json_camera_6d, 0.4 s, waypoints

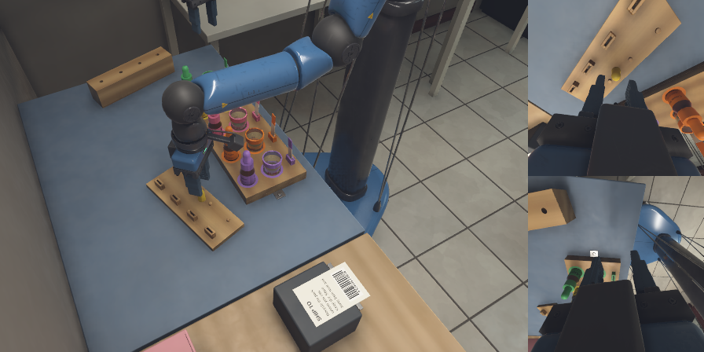R -164 -419 1182, 0 63 77, 71 -54 44, 46. L -139 13 919, 0 64 77, 27 -74 61, 35. Base. Camera 792, 0 -63 -77
{"right": {"position": [-0.164, -0.419, 1.182], "rotation": [-0.701, -0.552, 0.453, 0.714, -0.543, 0.443], "gripper": 0.046}, "left": {"position": [-0.139, 0.013, 0.919], "rotation": [-0.963, -0.207, 0.172, 0.269, -0.744, 0.612], "gripper": 0.035}, "base": [0.000, 0.000, 0.000]}

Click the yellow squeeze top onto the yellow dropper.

{"right": {"position": [-0.164, -0.419, 1.182], "rotation": [-0.701, -0.552, 0.453, 0.714, -0.543, 0.443], "gripper": 0.046}, "left": {"position": [-0.139, 0.015, 0.921], "rotation": [-0.963, -0.207, 0.172, 0.269, -0.744, 0.612], "gripper": 0.035}, "base": [0.000, 0.000, 0.000]}
